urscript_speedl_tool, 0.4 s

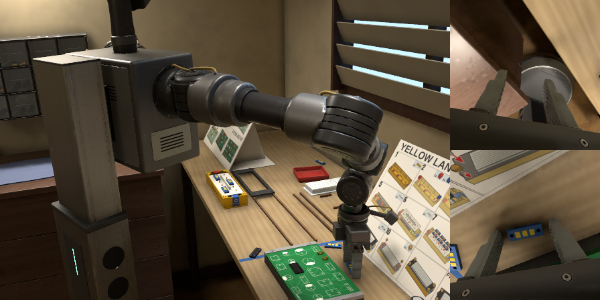R 270 633 953, 0 100 0, 3 0 -100, 61. L -234 535 1643, 0 100 0, 81 0 -58, 47. Base. Camera 1415, -2 32 95, 100 6 0

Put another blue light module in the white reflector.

speedl(in_tool([0.000, 0.000, 0.001, 0.00, 0.00, 0.00]), a=5) # right
rq_move(207) # right
speedl(in_tool([0.000, 0.000, 0.000, 0.00, 0.00, 0.00]), a=5) # left
rq_move(146) # left
set_base([0.000, 0.000, 0.000])
